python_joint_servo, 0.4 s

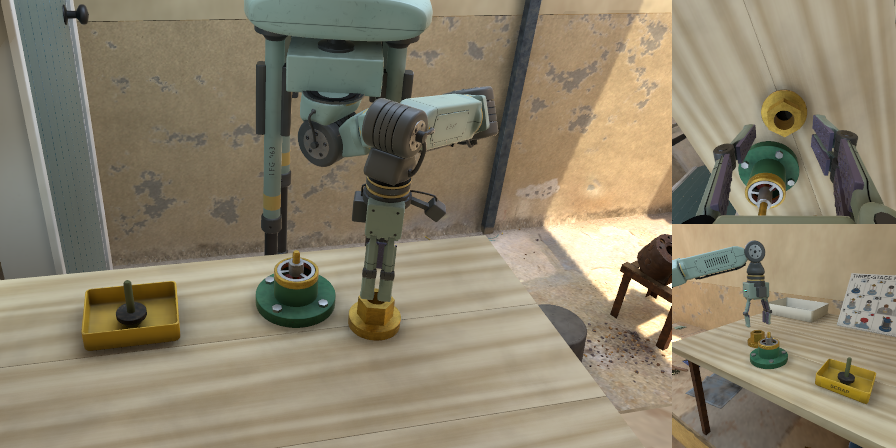R joints -56 115 78 83 66 104 -118, 744 86 97, 0 -1 -100, 100 -8 0, 70. Torso joints 524. Camera 1602 6 728, -84 1 -54, -2 100 5
arm.servo_j([-0.970, 2.003, 1.353, 1.442, 1.147, 1.819, -2.061])
arm.gripper.move(0.070)
torso.move(0.524)

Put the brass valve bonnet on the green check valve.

arm.servo_j([-0.980, 1.989, 1.358, 1.467, 1.164, 1.804, -2.097])
